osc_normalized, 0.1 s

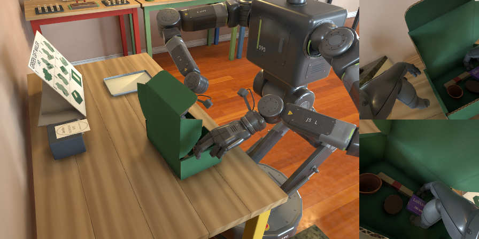R 458 -21 797, 1 0 -100, 100 9 1, 58, tips 15 11 124, 24 84 125, 6 84 125, -10 41 64, -22 39 59. L 433 191 886, 30 -25 -92, -95 -5 -29, 73, tips 15 -3 124, 23 -90 126, 6 -91 125, -10 -40 66, -21 -39 59. Base. Camera 783 714 1463, -35 -73 -59, -90 43 -1

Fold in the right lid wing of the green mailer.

[0.000, 0.000, 0.000, 0.000, 0.000, 0.000, -0.27, 0.000, 0.000, 0.000, 0.000, 0.000, 0.000, 0.000, 0.000, 0.000, 0.000, 0.000, 0.000, 0.000, 0.000, 0.000, 0.005, -0.022, -0.014, 0.000, 0.000, 0.000, -0.52, 0.000, 0.000, 0.000, 0.000, 0.000, 0.000, 0.000, 0.000, 0.000, 0.000, 0.000, 0.000, 0.000, 0.000, 0.000, 0.000, 0.000, 0.000]
